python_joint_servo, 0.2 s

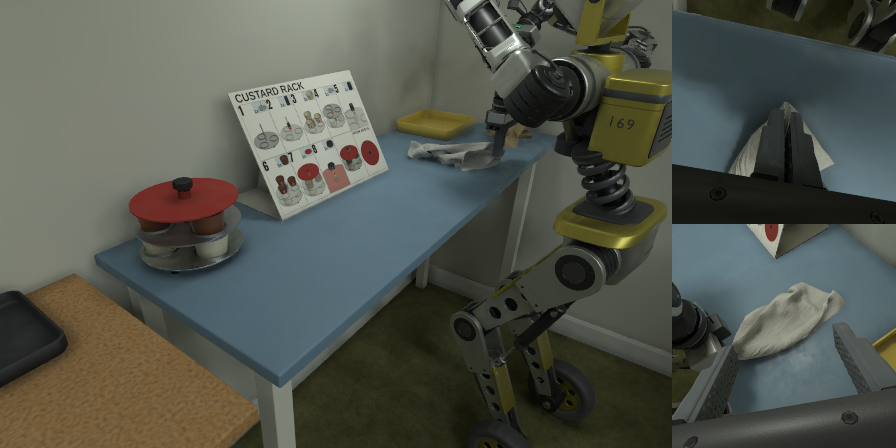R joints 108 79 -85 112 -46 71 -40, 392 -218 278, 19 74 -65, 97 -25 0, 79. L joints 127 -14 -120 107 -57 48 106, 271 -85 52, 0 0 -100, -15 99 0, 4. Torso joints 350. Base. Camera -344 1077 463, 66 -59 -46, -66 -75 0
right.servo_j([1.888, 1.380, -1.476, 1.950, -0.800, 1.245, -0.704])
right.gripper.move(0.079)
left.servo_j([2.214, -0.238, -2.096, 1.875, -1.002, 0.831, 1.858])
left.gripper.move(0.004)
torso.move(0.350)
base.move(0.000, 0.000, 0.000)

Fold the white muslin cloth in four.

left.servo_j([2.212, -0.239, -2.096, 1.872, -1.001, 0.832, 1.856])
left.gripper.move(0.024)
